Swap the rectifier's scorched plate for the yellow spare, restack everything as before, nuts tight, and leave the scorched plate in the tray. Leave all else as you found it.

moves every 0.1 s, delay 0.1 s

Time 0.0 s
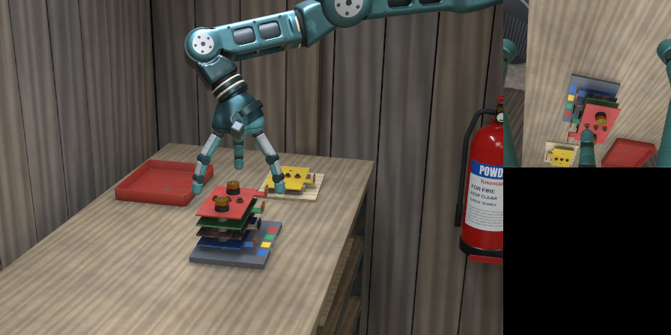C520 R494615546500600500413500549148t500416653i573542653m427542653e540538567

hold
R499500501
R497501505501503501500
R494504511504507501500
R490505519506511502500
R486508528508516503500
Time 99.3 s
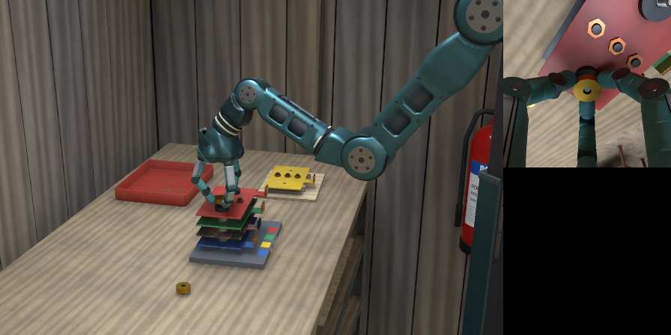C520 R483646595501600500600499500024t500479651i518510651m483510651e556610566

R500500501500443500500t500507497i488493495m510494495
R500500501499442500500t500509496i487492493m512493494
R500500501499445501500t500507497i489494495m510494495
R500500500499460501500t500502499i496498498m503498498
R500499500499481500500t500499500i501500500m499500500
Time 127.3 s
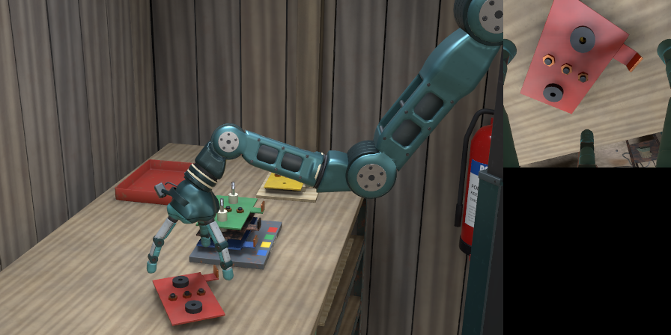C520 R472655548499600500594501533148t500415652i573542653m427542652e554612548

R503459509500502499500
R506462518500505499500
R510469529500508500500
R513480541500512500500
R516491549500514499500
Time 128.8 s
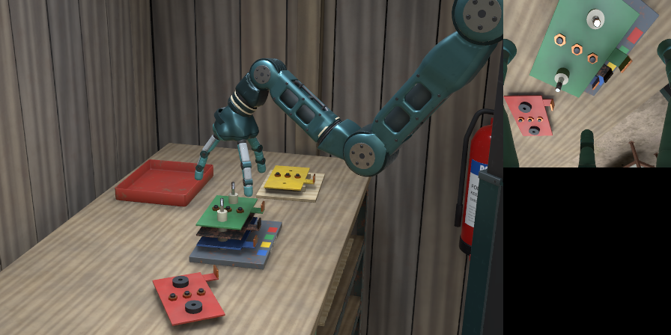C520 R492638606500600500598500479148t500415652i573542653m427542652e558610570

R500511500
hold
R500500500
hold
R500501500
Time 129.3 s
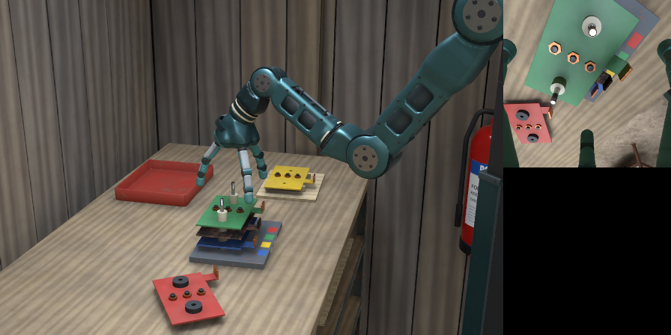C520 R492641606500600500598500478148t500415652i573542653m427542652e560611570

R500508499
R500516499
R500522500
R500525500
R500525500
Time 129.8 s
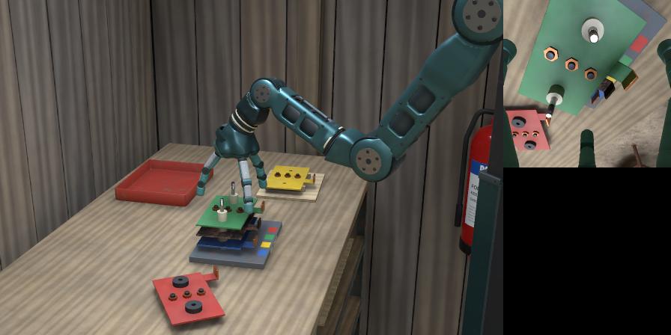C520 R492649606500600500598500478148t500415652i573542653m427542652e561612569

R500523500
R500518500
R501513500
R500506500
R500502500
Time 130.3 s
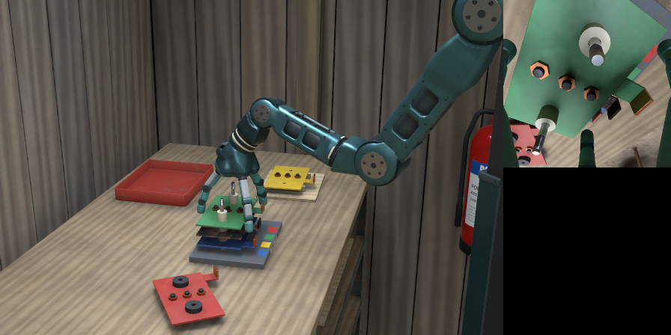C520 R492658606500600500598500478148t500415652i573542653m427542652e563614568

hold
Rt500503500i498499500m502499500
Rt500509500i493496500m507496500
Rt500512500i490494500m510494500
Rt500511500i491495500m510494500
Rt500496500i491495499m510494499
Rt500497501i495497500m505497500
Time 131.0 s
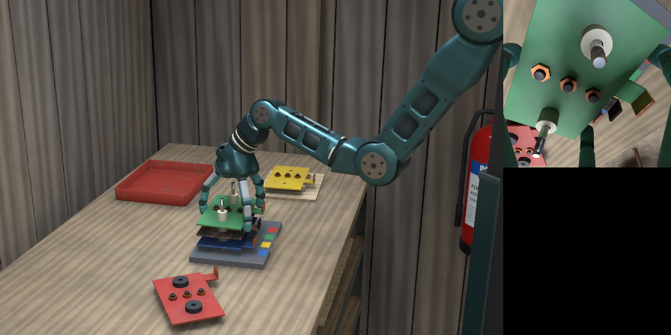C520 R491658606500600500598500478132t500423652i563537653m437537653e563614568

Rt500502502i497498501m503498501
Rt500509502i495497502m506497502
Rt500510502i494496502m507496502
Rt500513501i491495501m510494501
hold
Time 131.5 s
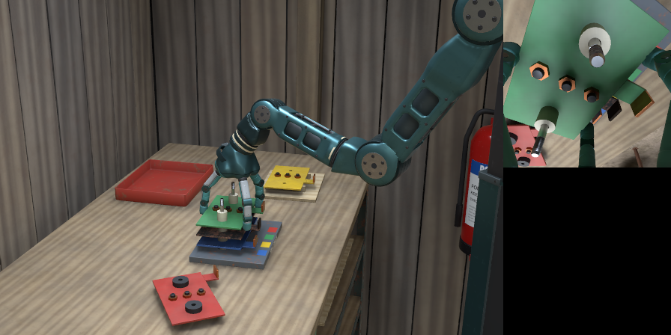C520 R492658606500600500598500478126t500421653i559534654m442534653e563614568

hold
hold
R500491500
R500481500
R499473500
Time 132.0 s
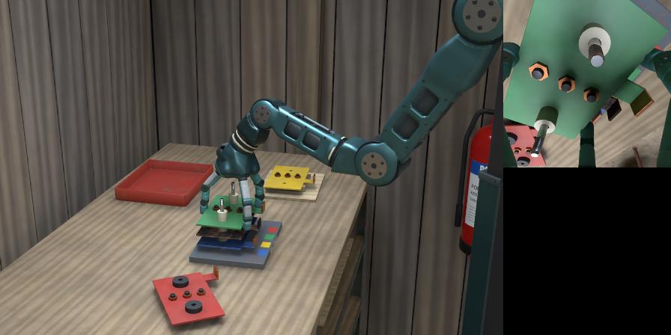C520 R492658606500600500598500478124t500421652i557533654m443533653e563614568

R500469500
R500468500
R500468500
R500470497
R499474493499499500500
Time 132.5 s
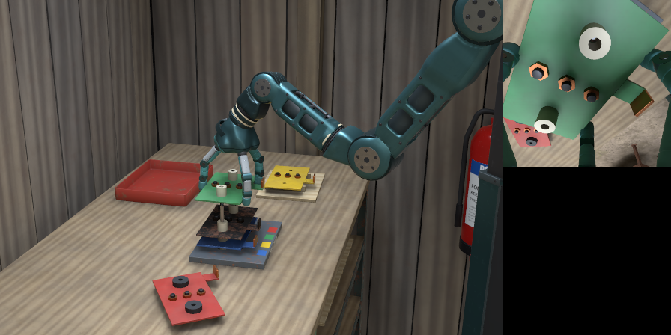C520 R492642606500600500598500478124t500421652i557533654m443533653e560611570

R496482482500496500500
R494491470500493500500
R492497458500490500500
R491499450500489500500
R490500446500488500500
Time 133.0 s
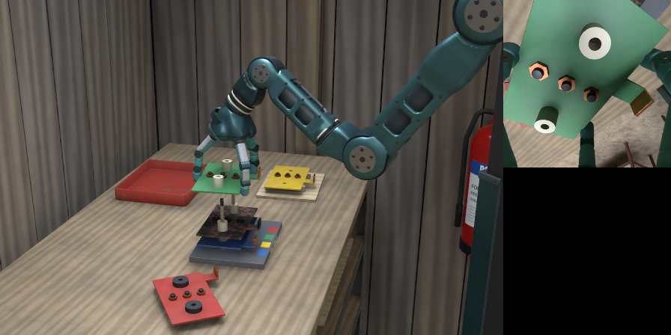C520 R489635595500600500599500487124t500421652i557533654m443533653e557611566

R489499445500488500500
R489499445499488500500
R489499446499488500500
R490499446499488500500
R490500446500488500500
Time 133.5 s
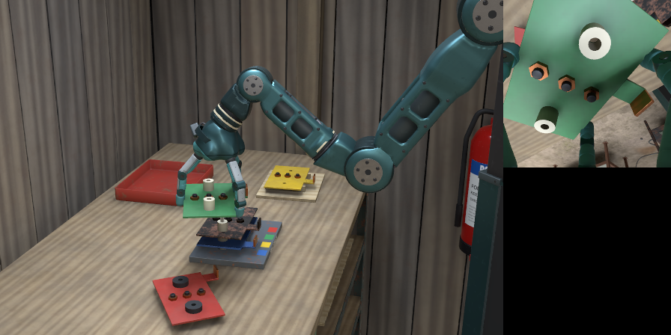C520 R483635566500600500600500509124t500421652i557533654m443533653e555612555

R490503447500488501500
R490508449499489501500
R492518459499491500500
R494526471499493500500
R497533482
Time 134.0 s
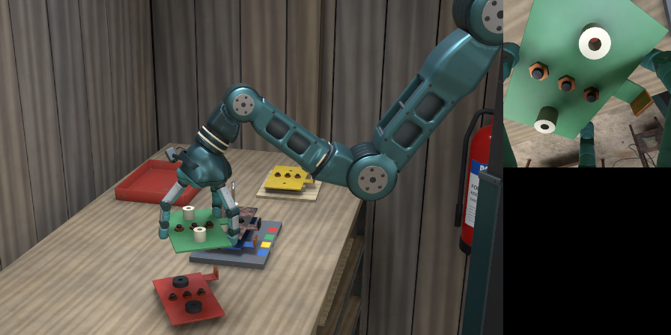C520 R478639539501600500596499529124t500421652i557533654m443533653e553612544

R499536490500498501500
R500538496
R500537499
R500529500
R500521501
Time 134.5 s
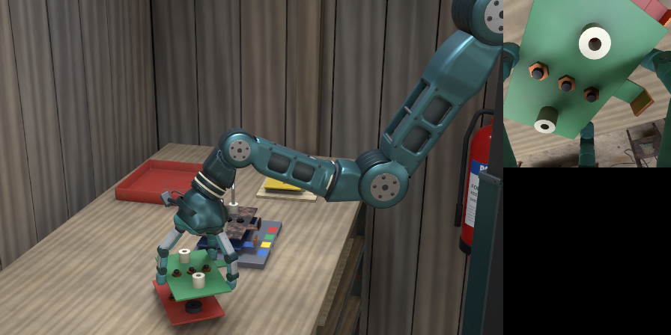C520 R477658534501600500594499533124t500421652i557533654m443533653e558615542

R500510501
R501503501
hold
hold
R499505500500500500500
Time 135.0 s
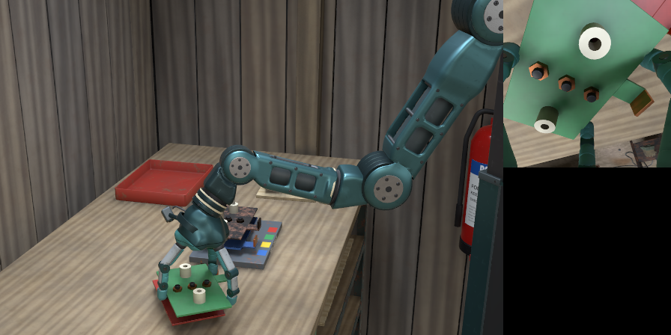C520 R477664534500600500594500533124t500421652i557533654m443533653e559615543

R499512499500499499500
R500514499
R500512500t500512503m507496501
R501507500t500508502i498499501m502499501
R501502500t500500502i508505501m492505501
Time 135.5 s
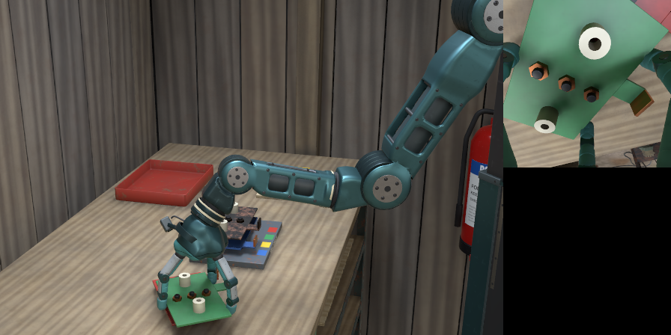C520 R477670534501600500594499534124t500421652i557533654m443533653e559615543

Rt500495501i515508499m485509499
Rt500495500i515508498m485509498
Rt500496500
Ri503502499m497502499
hold
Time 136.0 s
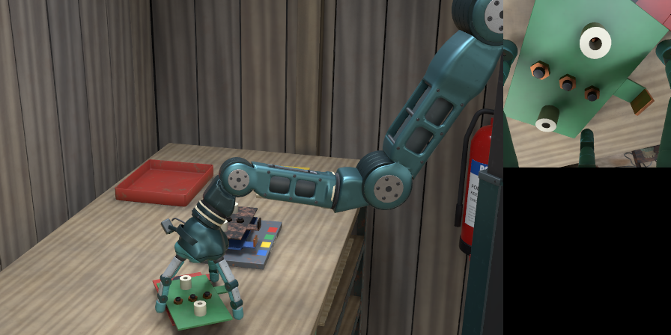C520 R477670534501600500594499534148t500416652i573542653m427542652e559615543

hold
hold
R500491500
R500480500t500503500i497498500m503498500
R499469500t500509500i492496500m508495500
R500463501t500512500i490494500m511494500
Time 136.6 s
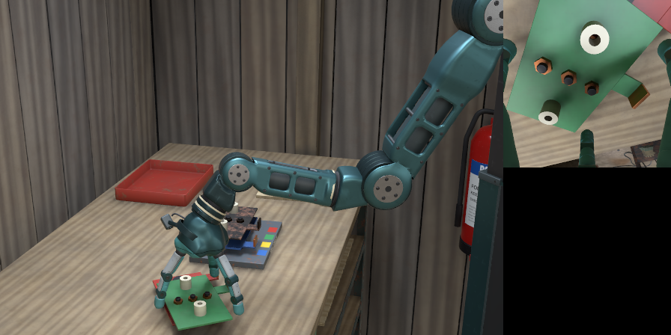C520 R477666534501600500594499534148t500416653i573542653m428542652e559615543

R500458501t500510500i490494500m510494500
R500457501t500507500i490494500m510494500
R501457505500502499500t500505500i490494500m510494500
R502461512501503499500t500505500i490494500m510494500
R502469519500504500500t500506499i490494500m510494500
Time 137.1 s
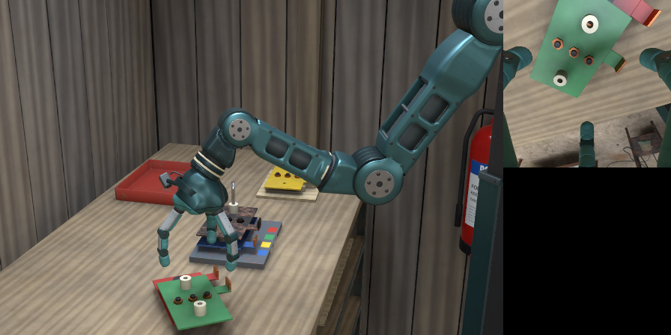C520 R477645535501600500594499533116t500431653i557533653m444532653e554613543

R503478525500504500500t500507499i490494500m510494500
R504488530500505500500t500508500i490494500m510494500
R504495533500506500500t500509500i490494500m510494500
R505499533500507499500t500509500i490494500m510494500
R505500533500507499500t500509500i489494500m510494500
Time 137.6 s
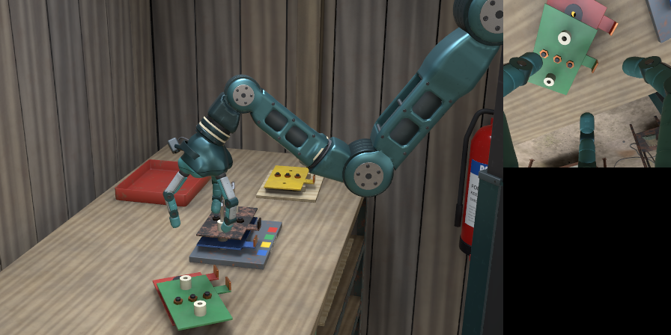C520 R479635548501600500597499524086t500442653i542524653m459524652e552611548

R504500533500507500500t500509500i489494500m510494500
R505500533501506500500t500512500i489494500m511494500
R505500533501506500500t500512500i489494500m511494500
R505500533500507500500t500512500i495497500m505497500
R504500533500507500500t500512500i495497500m505497500
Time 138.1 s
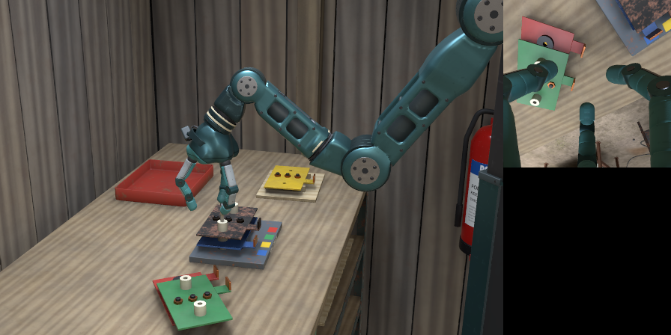C520 R482635566501600500599499512051t500459653i526515653m474515653e553611555

R504500533500506500500t500512500
R504500533500506500500t500502499i495497498m504497498
R505500534500507500500t500504498i492495497m508495497
R505500533501507501500t500504500i501500500m499500500
R505500533501507501500t500504500i499499500m502499500
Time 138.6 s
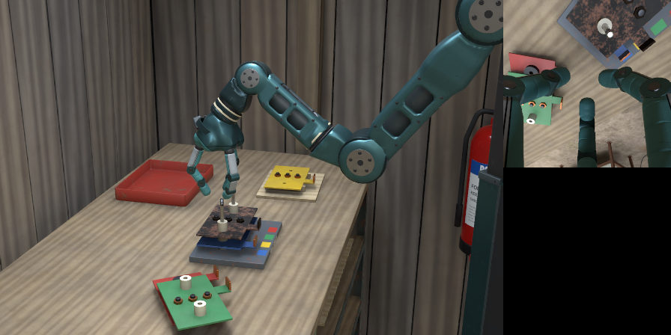C520 R484635584501600499600499500032t500471652i519511651m481511651e554610563

R504500533500506500500t500505499i496498498m504497498
R504500534500506500500t500499501i502501501m498501501
R504500533500507500500t500500501i504502501
R505500533501507500500m495503502
R505499533501506500500
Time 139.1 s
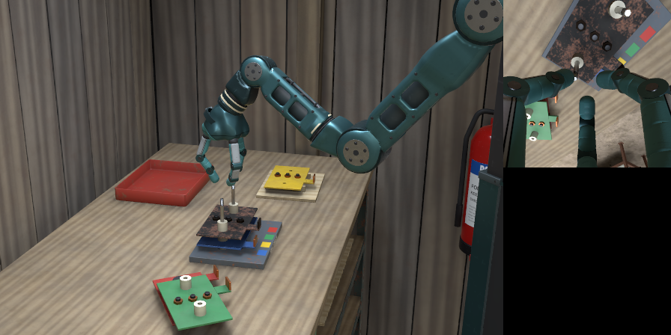C520 R486635601500600499599499488029t500475652i519511652m481511652e554608571

R505501533500506500500
R504504531500506501500
R504509527500506500500
R502514517
R501516507501501500500
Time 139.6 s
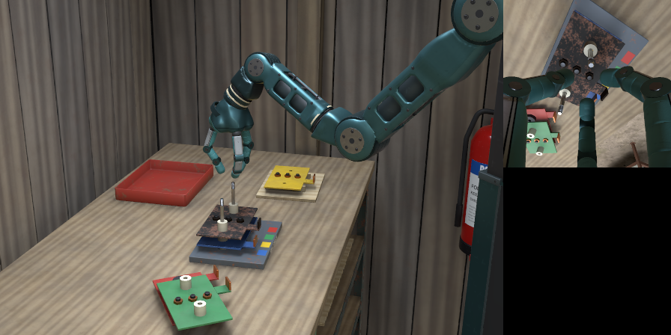C520 R489637618500600499597500477032t500475653i521512652m479512652e555605578

R501512501
hold
hold
hold
R500508499
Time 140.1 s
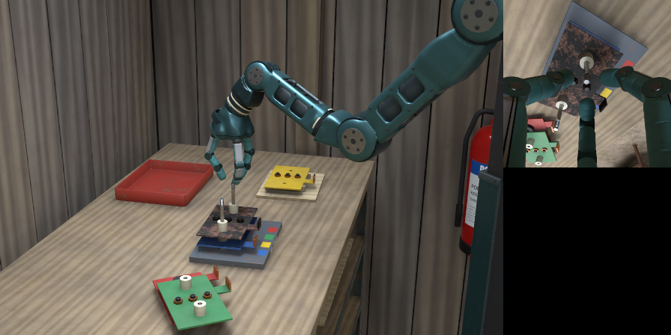C520 R489641620500600500597500476032t500475653i521512652m479512652e556605578

R500517499
R500525499
R500527500
R500526500
R500524500
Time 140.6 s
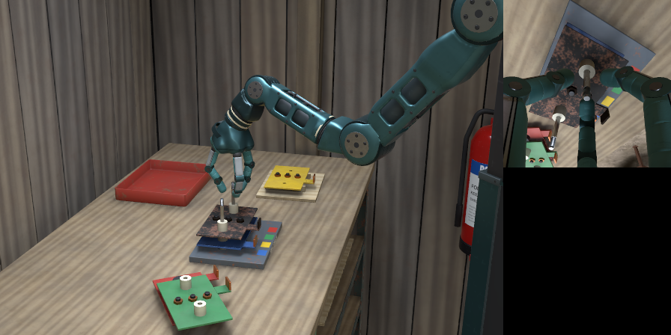C520 R489651620501600500597499476032t500475653i521512652m479512652e557607577

R501519500
R501513499
R500506500
hold
hold
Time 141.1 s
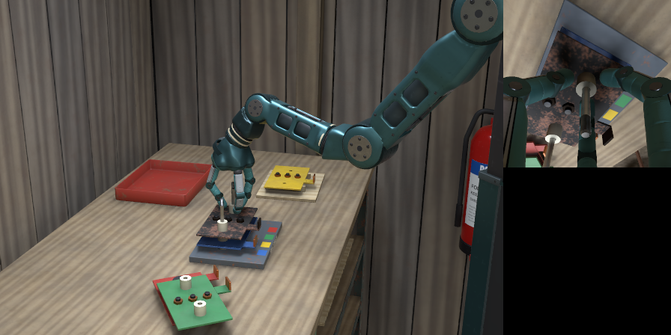C520 R489659620501600500597499476032t500475653i521512652m479512652e558608576

R500500500t500503500i498499500m502499500
Rt500509500i493496500m507496500
Rt500504500i497498500m503499500
Rt500504498i494497498m506497498
Rt500506497i492495496m509495496
Rt500507497i492495496
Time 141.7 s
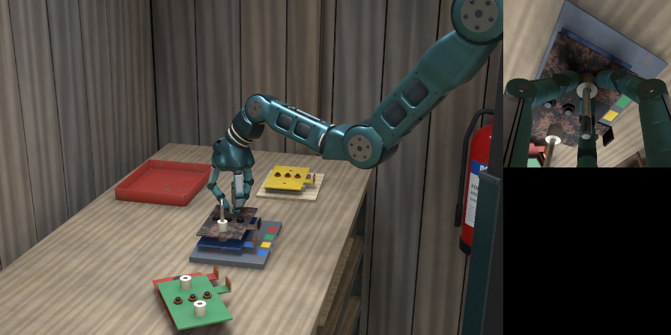C520 R489659620500600500597500476022t500481652i517510652m483510652e558608576

hold
hold
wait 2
R500491500
R500482500
R500475500
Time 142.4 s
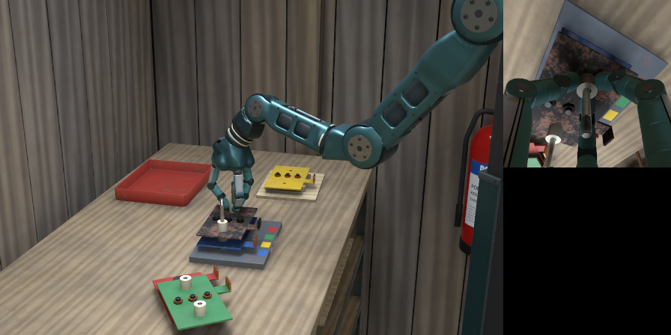C520 R489658620500600500597500476017t500483651i515508651m486508651e558608576

R500472500
R500471500
R500471500
R501471500
R502472502500501500500
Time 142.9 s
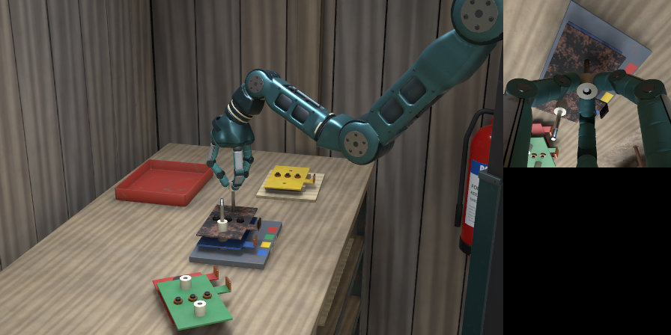C520 R489644620500600500597500476017t500483651i515508651m486508651e556606577

R509480508500503500500
R517488515500505500500
R527495523499508500500
R534498529499510500500
R539500533500511500500
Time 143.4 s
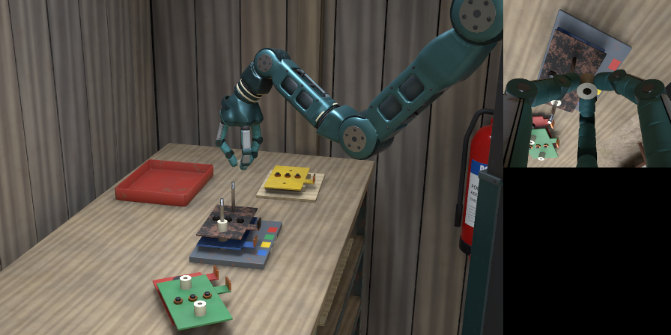C520 R496635626500600500595500469017t500483651i515508651m486508651e558605581

R541501535500511499500
R541501535500511499500
R539503534500512500500
R536511531501511500500
R531519527501509499500
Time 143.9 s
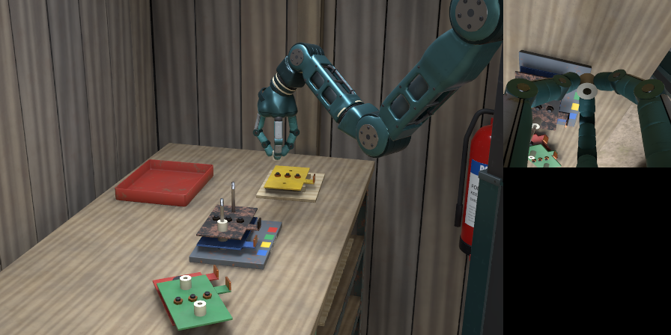C520 R517635644500600499587500450017t500483651i515508651m486508651e568607588

R523527519500506499500
R514533512500504500500
R507536505
R503537502501501500500
R501538500
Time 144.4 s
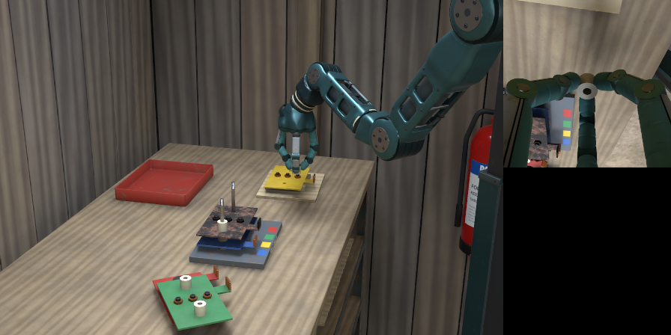C520 R528650653500600499581500441017t500483651i515508651m486508651e574609588

R500536500
R500529500
R500521500
R500511500
hold
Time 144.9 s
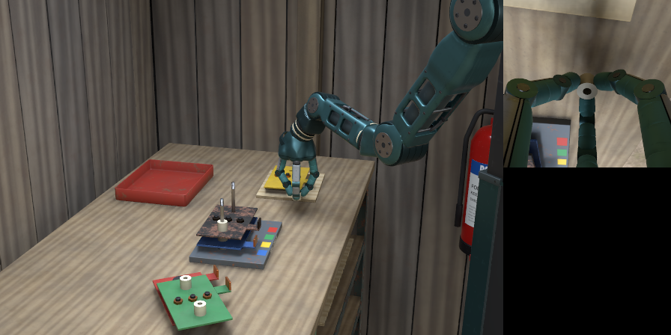C520 R528667653500600500581500441017t500483651i515508651m486508651e576611586

hold
hold
R500507500
R499515500
R499516500i495496498
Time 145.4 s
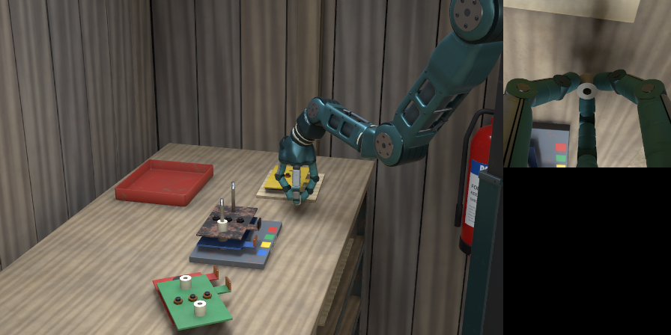C520 R528670653500600500580500441017t500483651i515508651m486508651e576611586

R500512500t500504499i496497499m505497498
R500507500t500501499i499499499m502499499
Rt500499500i500500499m499500500
Rt500499500i501501500m499501500
Rt500498500i502501500m498501500
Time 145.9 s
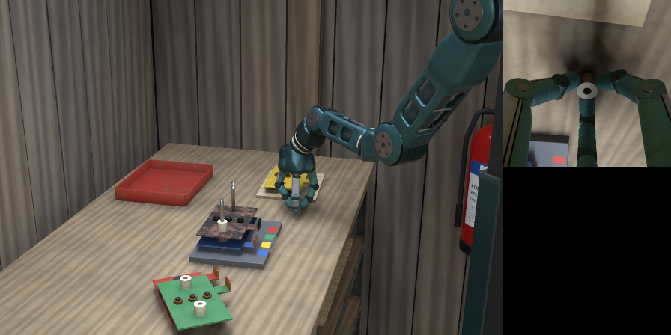C520 R528674653500600500581500441019t500482652i515509651m485509652e575611586

Rt500497500i502501500m498501500
Rt500497500i503502500m497502500
Rt500497500m496502500
Rt500497501i503502501
Rm497501501
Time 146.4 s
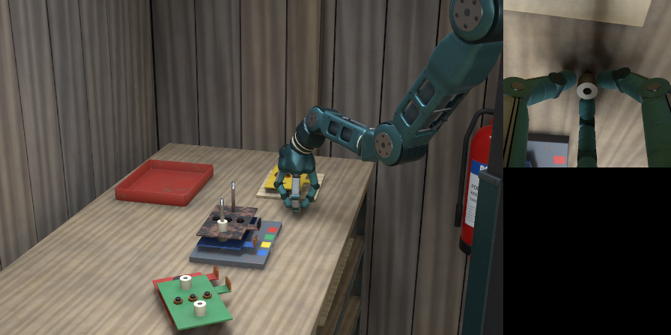C520 R528674653500600500581500441027t500478652i519511651m481511652e575611586

Ri502501501
Rt500499500
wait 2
R500490500
R500480500
R500469500
R501462499
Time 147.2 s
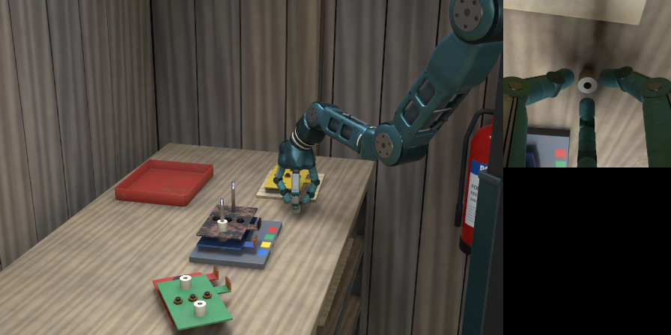C520 R528671653500600500581500441032t500475652i521512652m479512653e576611586

R500457500
R499457499
R497457497499499500500
R494460493499498499500
R488463485500495499500
